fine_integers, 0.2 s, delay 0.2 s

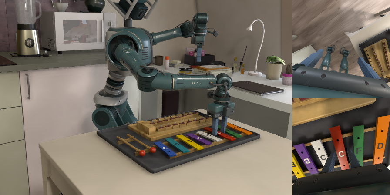R 505 -471 877, 0 0 -100, 74 68 0, 39. L 417 2 1113, 0 0 -100, 0 -100 0, 110. Base. Camera 369 -1697 1334, -13 96 -26, 99 14 2
50537,-47126,87748,-12595,-28720,-26,3879,41657,203,111331,-31414,-6,-4,11000,0,0,0

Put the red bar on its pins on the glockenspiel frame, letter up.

50540,-47127,87838,-12604,-28726,-29,1803,41655,206,111330,-31414,-5,-2,11000,-6,9,0
